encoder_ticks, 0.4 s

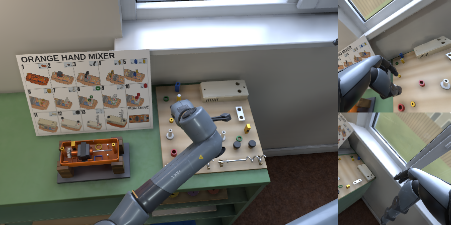R joints 24 90 27 107 -89 104 -157, 421 -331 405, 0 0 -100, 100 0 0, 96, tips 17 -13 122, 29 106 123, 6 107 125, -18 107 121. L joints 45 58 -46 132 41 -84 74, 534 93 149, 2 -12 -99, -100 3 -2, 16, tips 16 -24 124, 26 -69 125, 6 -44 75, -13 -40 66. Torso joints 604. Camera 104 381 1011, 48 -24 -84, -41 -91 4
2318,3076,2359,3265,1038,3226,266,96,17,-13,122,29,106,123,6,107,125,-18,107,121,2563,2709,1524,3549,2516,1089,2886,16,16,-24,124,26,-69,125,6,-44,75,-13,-40,66,604

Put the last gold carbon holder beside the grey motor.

2317,3074,2361,3265,1037,3226,266,96,17,-13,122,29,106,124,6,107,125,-18,107,121,2657,2525,1380,3500,2403,980,2983,16,16,-24,124,25,-69,125,6,-44,75,-13,-40,66,604
